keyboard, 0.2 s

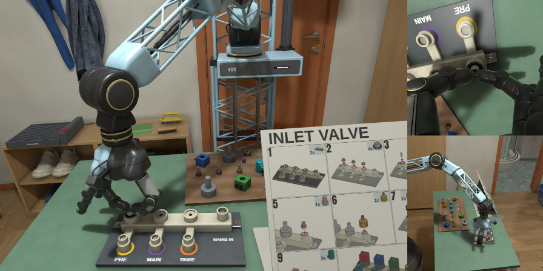R -188 400 487, -3 100 1, -95 -3 31, 8, tips 0 -17 158, 30 110 168, 0 14 160, -30 110 168. Base. Camera 458, -2 42 91, 100 6 0

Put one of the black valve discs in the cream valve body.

> x4 middle 0 2 1
